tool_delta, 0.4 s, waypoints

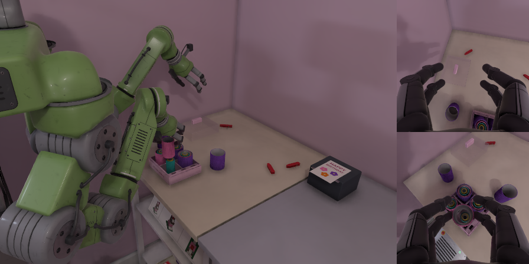R -97 506 907, 11 76 64, 99 0 -17, 39, tips 18 -27 146, 18 27 147, -18 28 147, -18 -28 147. L -19 401 1153, 42 77 48, 73 3 -68, 73, tips 18 44 146, 18 -45 146, -18 -44 146, -18 44 146. Base. Camera 654, 0 47 88, 100 -1 0

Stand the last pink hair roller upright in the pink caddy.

R496505500500500499501t500500500i500500500m500497499r500505499 L382471521512499480500t500501500i500500500m500499500r500500500 B500500500
